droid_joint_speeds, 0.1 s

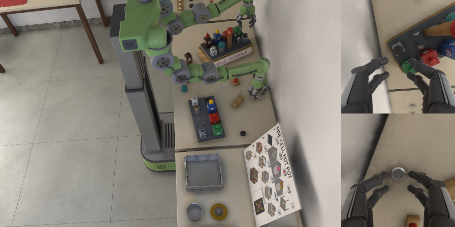R joints -11 28 28 34 146 107 -53, 614 -89 21, 0 0 -100, -87 -50 -1, 44, tips 18 -30 147, 18 30 147, -18 30 147, -18 -30 147. L joints 15 20 65 26 56 -143 35, 591 336 211, 0 0 -100, -99 11 0, 42, tips 18 29 147, 18 -29 147, -18 -29 147, -18 29 147. Torso joints 745. Base. Camera 235 -1301 1612, -8 57 -82, 99 -2 -11

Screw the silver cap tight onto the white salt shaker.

[0.00, -0.01, 0.01, 0.00, 0.00, 0.00, 0.00, 0.65, 0.000, 0.000, 0.000, 0.000, 0.000, 0.000, 0.000, 0.000, 0.000, 0.000, 0.000, 0.000, 0.00, -0.01, 0.01, 0.00, 0.00, 0.00, 0.00, 0.66, 0.000, 0.000, 0.000, 0.000, 0.000, 0.000, 0.000, 0.000, 0.000, 0.000, 0.000, 0.000, 0.000, 0.000, 0.000, 0.00]
